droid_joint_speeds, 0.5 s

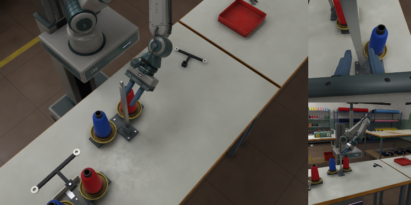R joints -65 47 -75 126 -7 35 -87, 450 -123 235, 1 -76 -65, -100 -1 0, 31. Torso joints 536. Base. Camera 941 -523 1264, -35 38 -86, 73 68 0

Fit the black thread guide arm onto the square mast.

[-0.26, 0.02, 0.11, -0.22, 0.16, 0.36, 0.11, 0.69, -0.002, 0.000, 0.000, 0.000]
